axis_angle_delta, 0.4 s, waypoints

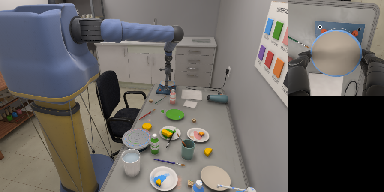R 803 -538 816, -1 0 -100, 100 8 -1, 145, tips 0 -84 179, 15 83 179, -15 84 179. Base. Camera -872 -892 1605, 82 30 -48, 33 -94 -4

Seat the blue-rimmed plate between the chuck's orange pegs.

position: 0.8 1.1 -2.2; rotation: -0.13 -0.99 0.09 0.3; gripper: 13.0; thumb: 0.0 1.3 0.3; index: 0.0 -0.9 0.3; middle: 0.0 -0.9 0.2
base: 0.0 0.0 0.0
